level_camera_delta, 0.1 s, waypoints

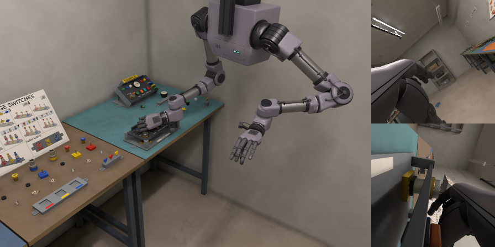R -248 915 1560, -87 41 26, -38 -24 -90, 16, tips 15 24 124, 22 68 126, 5 43 74, -11 40 66, -27 38 59. L 210 754 1054, -33 77 -55, 39 64 66, 96, tips 15 12 123, 26 -105 124, 5 -106 125, -16 -106 122, -40 -102 103. Base. Camera 981, 1 49 87, 100 -1 0

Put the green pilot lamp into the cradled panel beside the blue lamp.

R500481501500500500501t500498500i500501500m500500500r500500500l500500499 L500500500 B500500500
